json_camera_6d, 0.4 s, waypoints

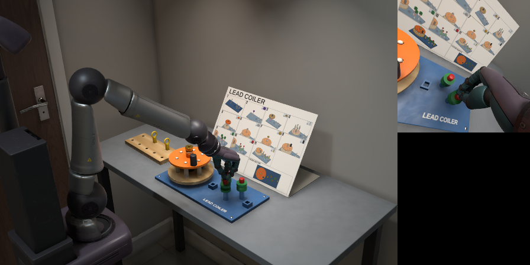R 88 145 1581, 5 89 45, 84 -28 46, 0, tips 16 45 122, 24 50 125, 5 50 123, -10 41 58, -21 40 53. Base. Camera 1733, -5 -90 -44
{"arm": {"position": [0.088, 0.145, 1.581], "rotation": [-0.538, -0.352, 0.766, 0.841, -0.283, 0.461], "gripper": 0.000, "thumb": [0.016, 0.045, 0.122], "index": [0.024, 0.050, 0.125], "middle": [0.005, 0.050, 0.123], "ring": [-0.010, 0.041, 0.058], "little": [-0.021, 0.040, 0.053]}, "base": [0.000, 0.000, 0.000]}

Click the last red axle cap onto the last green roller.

{"arm": {"position": [0.088, 0.147, 1.582], "rotation": [-0.539, -0.351, 0.765, 0.841, -0.271, 0.468], "gripper": 0.000, "thumb": [0.018, 0.060, 0.116], "index": [0.021, 0.041, 0.122], "middle": [0.005, 0.044, 0.121], "ring": [-0.010, 0.041, 0.056], "little": [-0.022, 0.042, 0.051]}, "base": [0.000, 0.000, 0.000]}
